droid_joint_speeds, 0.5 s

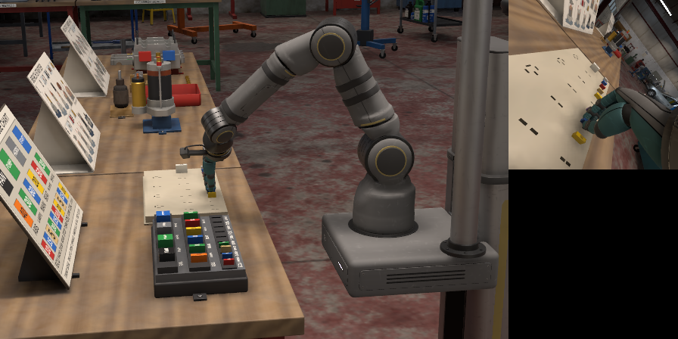R joints 3 18 -17 116 -52 44 108, 414 -234 17, 0 -8 -100, 1 -100 8, 0, tips 13 33 104, 19 45 106, 6 46 105. Torso joints 444. Base. Camera 534 1672 628, -11 -95 -29, -99 12 -1

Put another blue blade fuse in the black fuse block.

[-0.09, -0.23, 0.07, -0.02, 0.11, 0.29, -0.11, 1.00, 0.000, 0.000, 0.000, 0.000, 0.000, 0.000, 0.000, 0.000, 0.000, 0.000, 0.000, 0.000, 0.000]
